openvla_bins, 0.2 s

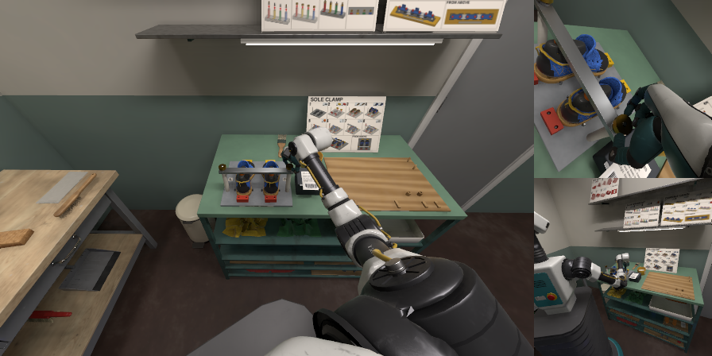R 96 -42 826, 0 71 70, -50 -61 62, 19, tips 17 23 106, 18 69 107, 7 44 70, -10 42 62, -21 41 55. Base. Head -30 45. Camera 710, 0 -71 -71

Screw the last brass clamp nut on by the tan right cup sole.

128 128 128 128 128 128 50 121 129 128 135 126 128 128 128 128 128 128 128 128 128 128 128 128 128 128 128
